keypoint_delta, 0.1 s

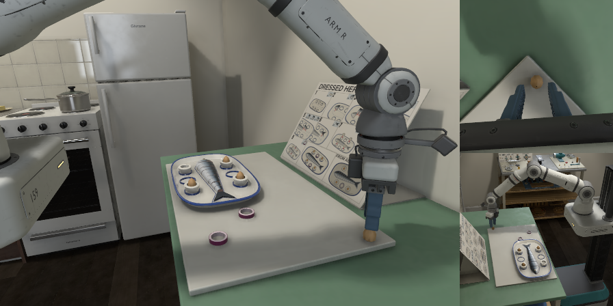R 244 268 448, 1 100 1, -39 1 -92, 35. Camera 327, -1 29 96, 100 4 0

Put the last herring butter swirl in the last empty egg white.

R500505500
